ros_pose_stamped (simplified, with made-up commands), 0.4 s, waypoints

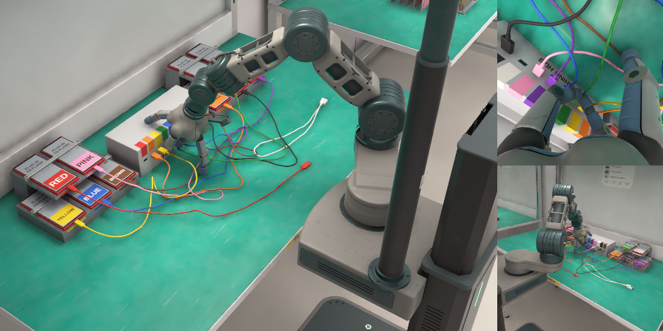R 624 42 58, 43 0 -90, -1 100 0, 0, tips 0 -7 157, 99 0 155, 0 9 158, -104 0 152. Base. Camera -368 1107 1201, 44 -63 -64, -82 -58 0
pose: {position: {x: 0.6236, y: 0.0423, z: 0.0583}, orientation: {x: -0.003, y: 0.975, z: -0.001, w: 0.223}}
gripper: {position: 0.0000}
thumb: {thumb_x: 0.0000, thumb_y: -0.0074, thumb_z: 0.1572}
index: {index_x: 0.0995, index_y: 0.0000, index_z: 0.1549}
middle: {middle_x: 0.0000, middle_y: 0.0093, middle_z: 0.1575}
ring: {ring_x: -0.1041, ring_y: 0.0000, ring_z: 0.1520}
base: {forward: 0.0000, left: 0.0000, turn_left: 0.000}

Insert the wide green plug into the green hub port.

pose: {position: {x: 0.6298, y: 0.0421, z: 0.0584}, orientation: {x: -0.001, y: 0.974, z: 0.001, w: 0.226}}
gripper: {position: 0.0026}
thumb: {thumb_x: 0.0000, thumb_y: -0.0147, thumb_z: 0.1572}
index: {index_x: 0.1212, index_y: 0.0000, index_z: 0.1408}
middle: {middle_x: 0.0000, middle_y: 0.0142, middle_z: 0.1575}
ring: {ring_x: -0.1209, ring_y: 0.0000, ring_z: 0.1408}
base: {forward: 0.0002, left: 0.0000, turn_left: 0.000}
